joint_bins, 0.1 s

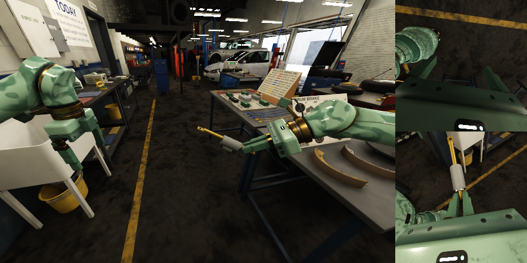R joints 118 41 -107 96 -44 52 -74, 523 -41 1097, 0 83 -55, 100 0 0, 9. L joints 107 80 -74 111 -137 145 -93, 399 422 1084, 1 0 -100, 94 35 1, 110. Torso joints 285. Base. Head 14 31. Camera 176 25 1344, 83 21 -51, 25 -97 0

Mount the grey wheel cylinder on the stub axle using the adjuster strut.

128 129 128 129 128 128 128 0 128 128 128 129 128 128 128 255 128 127 114 131 128 128
